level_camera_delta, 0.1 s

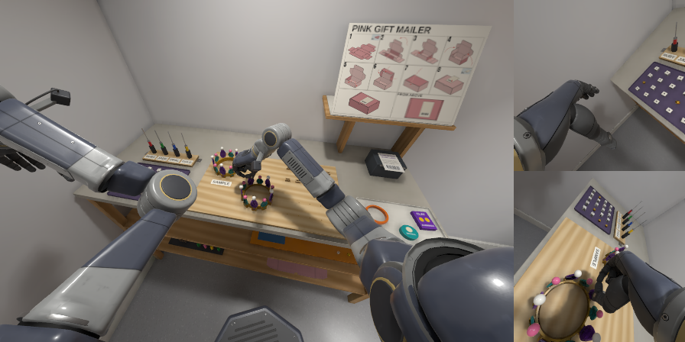R -45 498 459, 4 100 2, -93 3 35, 0, tips 18 37 107, 19 51 108, 7 43 74, -10 40 66, -21 39 60. L -509 311 313, 0 100 -1, 89 0 -45, 96, tips 15 12 123, 21 -106 124, 4 -106 125, -13 -107 122, -28 -104 102. Base. Camera 591, 0 71 70, 100 0 0

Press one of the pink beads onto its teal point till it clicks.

R497507497498500501500t500504500i500499500m499500500r500500499l500500499 L500500500 B500500500
